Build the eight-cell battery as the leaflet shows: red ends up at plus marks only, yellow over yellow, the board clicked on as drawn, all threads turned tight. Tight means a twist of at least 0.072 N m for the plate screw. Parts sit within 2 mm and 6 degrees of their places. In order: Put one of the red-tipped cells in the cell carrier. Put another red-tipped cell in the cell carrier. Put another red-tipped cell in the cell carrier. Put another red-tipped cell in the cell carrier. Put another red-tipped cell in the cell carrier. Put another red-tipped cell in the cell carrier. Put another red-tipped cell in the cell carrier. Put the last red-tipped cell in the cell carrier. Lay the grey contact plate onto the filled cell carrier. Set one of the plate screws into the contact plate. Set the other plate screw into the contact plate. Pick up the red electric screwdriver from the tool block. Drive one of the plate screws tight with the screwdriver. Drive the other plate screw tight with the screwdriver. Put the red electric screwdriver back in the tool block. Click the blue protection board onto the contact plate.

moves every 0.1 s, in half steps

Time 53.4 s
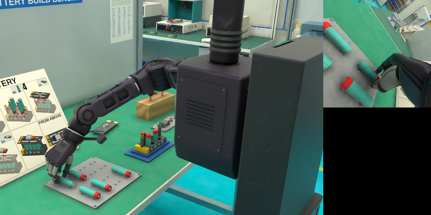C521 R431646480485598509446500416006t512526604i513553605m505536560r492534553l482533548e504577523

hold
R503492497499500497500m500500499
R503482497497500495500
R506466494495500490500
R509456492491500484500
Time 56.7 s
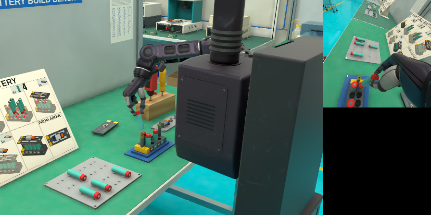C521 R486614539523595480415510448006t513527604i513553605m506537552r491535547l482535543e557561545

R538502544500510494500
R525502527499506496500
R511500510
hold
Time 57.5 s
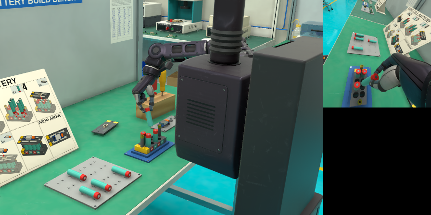C521 R492615546525594479413513453006t513526604i514552605m506537552r492536547l482535543e561561545

R500512500
R500526500501500503500
R499542497
R501548496e496514501
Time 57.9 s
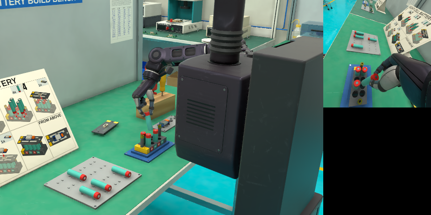C521 R492620546524595479413512453006t512526604i514552605m506537552r492536547l482535543e561564545

R501542498
R499530497
R496520499
R498508499503500503500
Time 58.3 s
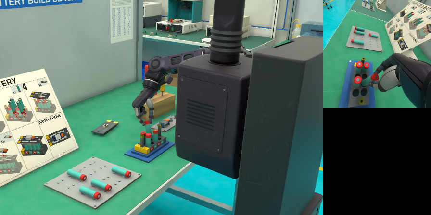C521 R491627546524595479413512453006t512526604i514552605m506537552r492536547l482535543e559566545

R501502496507500511500
R510500491513500519500
R517498487518500527500
R520500486520500530500
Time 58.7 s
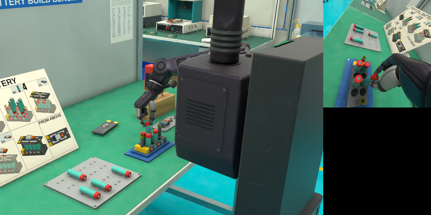C521 R493628545512598487412505453006t512526604i514552605m506537552r492536547l482535543e567566545

R520502486516500529500
R515508488510500520500t502509498
R506516494506500508500
R501520496
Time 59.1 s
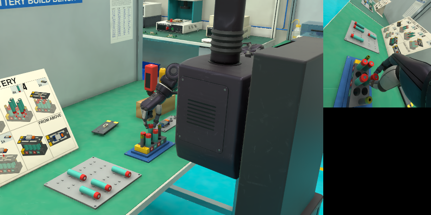C521 R495630544498600496412496454006t513526605i514552605m506537552r492536547l482535543e576567543

R499518497
R501510498
hold
hold
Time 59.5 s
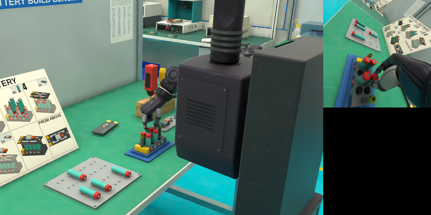C521 R495633544498600496412496454006t513526605i514552605m506537552r492536547l482535543e576568543

hold
Rt500505499i500496499
Rt499500500i500499500
Rt500498500i500502500
Rt500496500i500504500
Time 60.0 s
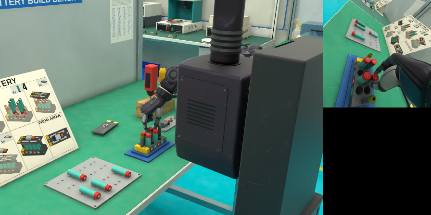C521 R495633544498600496412496454009t513524605i513554605m506537552r492536547l482535543e576568543

hold
Rt500497500i500502500m500500501r500500501l500500501
Rm500499503r500499502
Rm500499506r500498503l500499503
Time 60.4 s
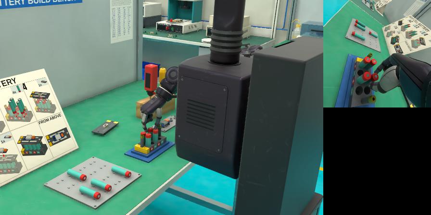C521 R495633544498600496412496454013t513521605i513556605m506537553r492536548l482535543e576568543

Ri499500500m500499506r500497504l501498503
Rt500501500i499501500m500500505r500499506l501499504
Rm500500504l500500503
Rm500500502l500500503
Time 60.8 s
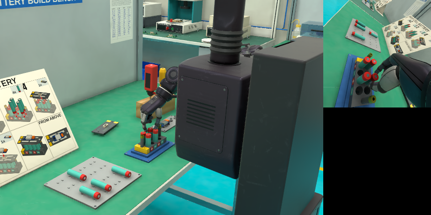C521 R495633544498600496412496454012t513522605i513557605m506536561r492534554l482533548e576568543

Rm500500502
Rr500500501
R499494497l500500501
R499486497
R499474497
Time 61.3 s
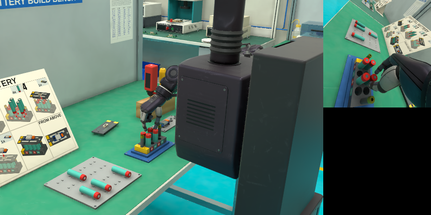C521 R495631544498600496412496454012t513522605i513557605m506536562r492534555l482533550e576568543

R498466493501498503500t500497500i500502500
R490464480501496503500
R480470464502492501500e492482504
R467482442504488501500
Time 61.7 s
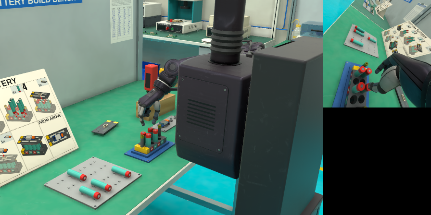C521 R493624539497600497414496450016t513519605i513559605m506536562r492534555l482533550e576565543

R456494424505484504500
R450504411507480504500
R446508404507478504500
R445510399507478504500
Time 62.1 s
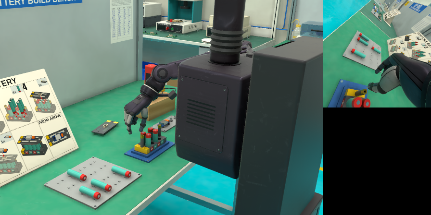C521 R482625521494600501422496438016t513519605i513559605m506536562r492534555l482533550e566565545

R443512399507478504500e418496506
R445512399507478504500
R445510399507478504500
R445512399506478506500
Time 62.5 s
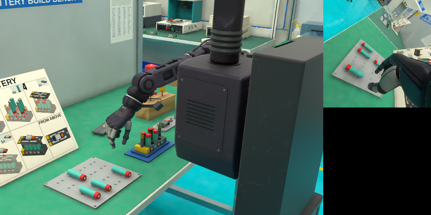C521 R470628501491599505432498426016t513519605i513559605m506536562r492534555l482533550e548565545

R445512401506480506500
R447514402507480504500
R450516405507482504500e405510468
R453524414505486504500
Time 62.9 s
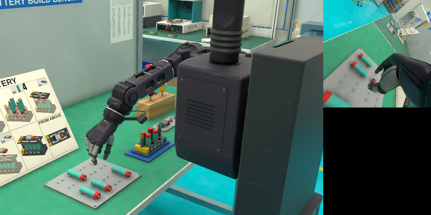C521 R461631483488599508442500419016t513519605i513559605m506536562r492534555l482533550e527567540

R458530425503488503500
R466536438
R472534451501498503500
R482528466
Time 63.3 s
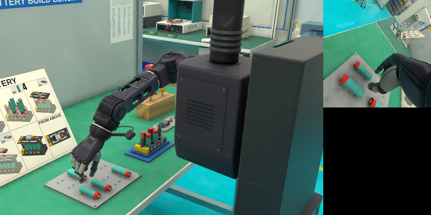C521 R453638469486599509447500416016t513519605i513559605m506536562r492534555l482533550e514574532

R489518477
R496508488
hold
R501500498
hold
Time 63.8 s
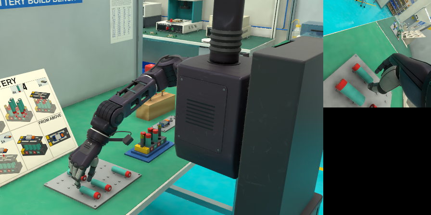C521 R452640467485599509446500416016t513519605i513559605m506536562r492534555l482533550e512576530

hold
R501506498t500505499i500497499
R501512498m500500499r500500498l501500499
R501520498i500498500m499500500r500500499l501500500
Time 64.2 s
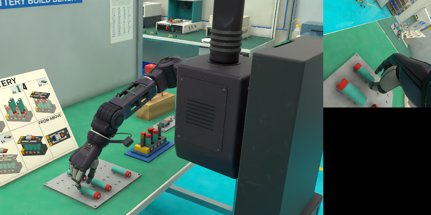C521 R452642467485599509446500416011t513523604i513557605m506536562r492534555l482533550e512577530

R500524500i500499500m500500499r500500499l500500499
R500522500m500500498r500500499l500500499
R501516498t500501500i500499500l500500498
Rt500498501i500500501m500500502r500500501l500500501
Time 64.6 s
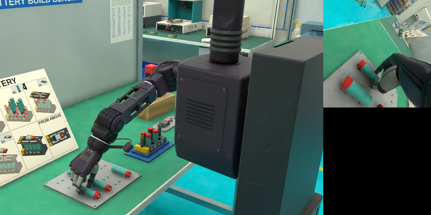C521 R452646468485599509446500416010t513524604i513556605m506536560r492534554l482533548e512580529

Rm500500502
hold
Rt500505500i500494500r500500501
Rt500506500i500493500
Rt500506500i501493500
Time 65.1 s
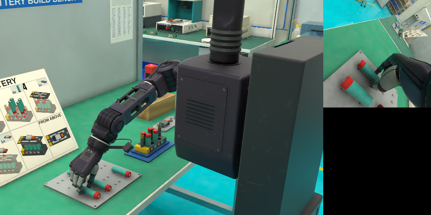C521 R452646468485598509446500416007t513525605i513554606m506536562r492534555l482533550e512580529

Rt500502499i501496499
Rt500504498i501495498m500500499r500500499l500500499
Rm500500498r500500498
Rt500504499l500500498
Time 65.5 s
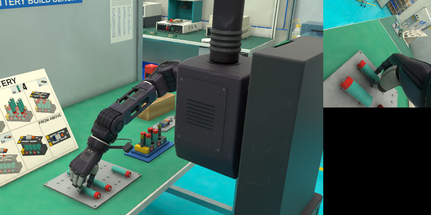C521 R452646468485598509446500416006t513525604i513553606m506536561r492534554l482533549e512580529

Rm500500498r500500498
hold
hold
R501492498
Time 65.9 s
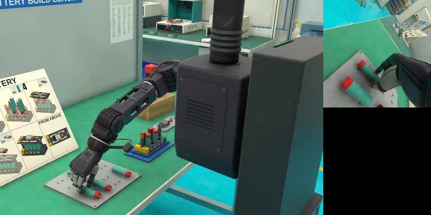C521 R452646468485599509446500416007t513525604i513553606m506536559r492534553l482533548e512580529

R503482497499500497500
R506468494494500492500
R510458491492500487500
R512452489491500484500e494458504
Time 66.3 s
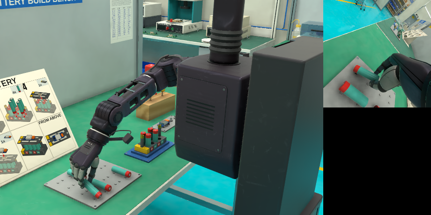C521 R453641467490599506446500416007t513525605i513552606m506536559r492534553l482533548e512576530

R514450490489500482500
R511450491489500482500
R507452492491500484500
R502462494493500489500
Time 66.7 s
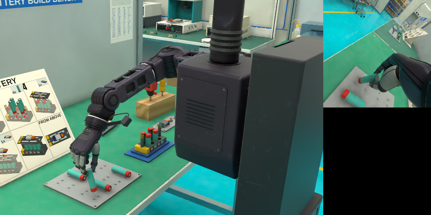C521 R456630465503600499446500416007t512525605i513552605m506536559r492534553l482533548e511569531

R501474498496500494500
R501488498497500497500
hold
hold
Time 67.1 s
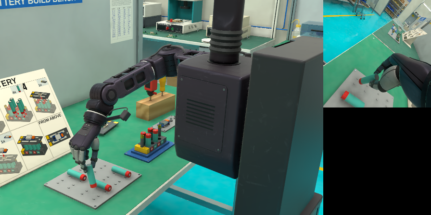C521 R456627465505600496446500416007t512525605i513552605m506536559r492534553l482533548e511568531

Rt502504499
hold
R503498503501502498500t502509498i501493498m500500499r500501499l501500499
R508496515503506499500t501510497i501491497m500500497r500500498l501501498
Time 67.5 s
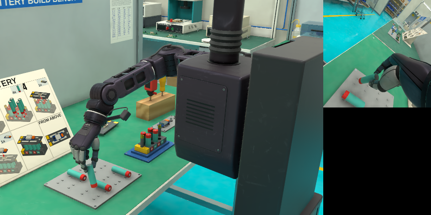C521 R456627466506600496445500416006t514526604i513552605m506536559r492534552l482533547e512568531

R516492533503516497500r500500498
R529486552506524496500i501490497m500500497r500500498l500500498e547472530
R539480572506532494500m500500497r500500498l500500498e563464538
R547478587508538494500r500500498e581464540
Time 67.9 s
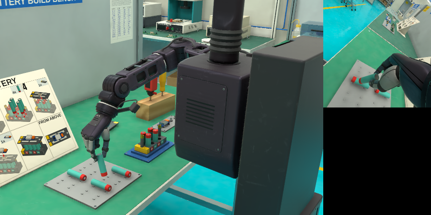C521 R461624476508600498433504426006t514526604i513552605m506537555r492534550l482534545e521563537

R548478594509542492500e587466536
R550476595509544492500m500501499r500501498l500501499
R550476595510544491500
R552476598510544491500
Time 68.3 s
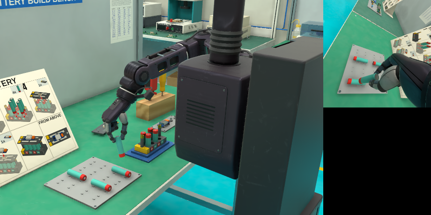C521 R473619499514599501412513454006t514526604i513552605m506537554r492535548l482535544e540557544

R550476597510544491500
R549478599509544492500e585482505
R550482597509542492500t500510497m500500499r499501499l500500499
R550486597510542491500
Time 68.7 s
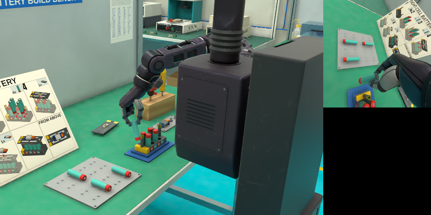C521 R484615520519598501403519484006t514526604i513552605m506537553r492535547l482535543e558554545

R548492594510540491500
R542498584509534492500
R531500565506528494500
R521500543504520495500
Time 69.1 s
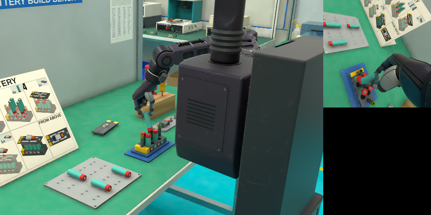C521 R492615536524597500403524508006t513526604i513552605m506537553r491536547l482535543e569555544

R513500523503510497500
R505500510503504499500
hold
hold
hold
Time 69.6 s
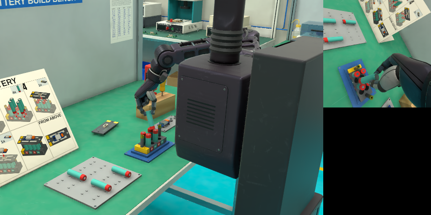C521 R493615538525597501404525511006t513526604i513552605m506537553r491536547l482535543e570556544

hold
R499508496502500501500
R499518496504500501500
R499534496
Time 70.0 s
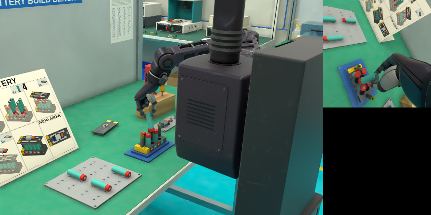C521 R493617538525597502404524511006t513526604i513552605m506537553r491536547l482535543e570556544

R501544496502498501500e491508501
R501546496
R501538498
R499526497
